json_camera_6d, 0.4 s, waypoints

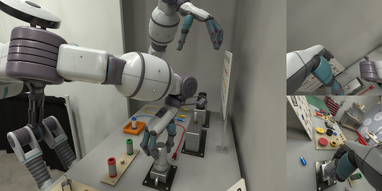R 64 202 576, 5 96 29, -87 18 -46, 38, tips 22 27 153, 30 84 154, 5 85 154. L 218 -199 638, 4 96 29, -88 -10 46, 119, tips 22 14 152, 30 -130 154, 6 -130 154. Base. Camera 1334, -4 -96 -29
{"right": {"position": [0.064, 0.202, 0.576], "rotation": [0.489, 0.225, -0.843, -0.871, 0.183, -0.456], "gripper": 0.038, "thumb": [0.022, 0.027, 0.153], "index": [0.030, 0.084, 0.154], "middle": [0.005, 0.085, 0.154]}, "left": {"position": [0.218, -0.199, 0.638], "rotation": [-0.469, 0.274, -0.840, -0.882, -0.099, 0.460], "gripper": 0.119, "thumb": [0.022, 0.014, 0.152], "index": [0.030, -0.130, 0.154], "middle": [0.006, -0.130, 0.154]}, "base": [0.000, 0.000, 0.000]}

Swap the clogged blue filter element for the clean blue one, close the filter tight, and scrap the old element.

{"right": {"position": [0.060, 0.204, 0.577], "rotation": [-0.411, 0.278, -0.868, -0.910, -0.075, 0.407], "gripper": 0.023, "thumb": [0.023, 0.054, 0.146], "index": [0.029, 0.068, 0.150], "middle": [0.006, 0.076, 0.151]}, "left": {"position": [0.217, -0.199, 0.639], "rotation": [-0.469, 0.274, -0.840, -0.882, -0.099, 0.460], "gripper": 0.119, "thumb": [0.022, 0.014, 0.152], "index": [0.030, -0.130, 0.154], "middle": [0.006, -0.130, 0.154]}, "base": [0.000, 0.000, 0.000]}
